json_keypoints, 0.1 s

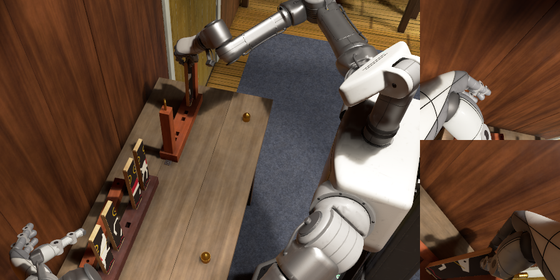R 704 -387 263, 11 -34 -93, 98 20 4, 0, tips 17 42 134, 17 65 136, 7 49 68, -11 47 61. L 619 435 488, 12 -91 -40, -92 -25 29, 104, tips 9 10 133, 25 -112 135, 7 -113 135, -11 -113 131. Base. Camera 155 692 1305, 25 -58 -78, -92 -39 0
{"right": {"points": [690.7, -346.0, 375.4, 694.0, -388.6, 262.8, 713.5, -384.5, 263.6], "thumb": [17.2, 42.5, 133.8], "index": [16.8, 65.3, 135.7], "middle": [7.3, 48.6, 67.9], "ring": [-10.8, 46.7, 60.5]}, "left": {"points": [604.3, 544.4, 535.5, 561.7, 419.9, 505.3, 676.1, 450.9, 469.7], "thumb": [8.8, 9.9, 133.1], "index": [24.9, -112.4, 134.9], "middle": [6.5, -112.6, 135.3], "ring": [-11.3, -113.2, 131.3]}, "base": [0.0, 0.0, 0.000]}

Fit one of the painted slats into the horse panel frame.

{"right": {"points": [690.7, -345.7, 369.9, 693.7, -388.3, 257.3, 713.8, -384.1, 258.2], "thumb": [22.9, 82.0, 111.4], "index": [25.7, 23.3, 110.8], "middle": [7.3, 48.6, 67.8], "ring": [-10.8, 46.1, 61.2]}, "left": {"points": [604.2, 544.3, 535.6, 561.7, 419.8, 505.4, 676.0, 450.8, 469.9], "index": [24.9, -112.5, 134.8], "middle": [6.5, -112.5, 135.3]}}
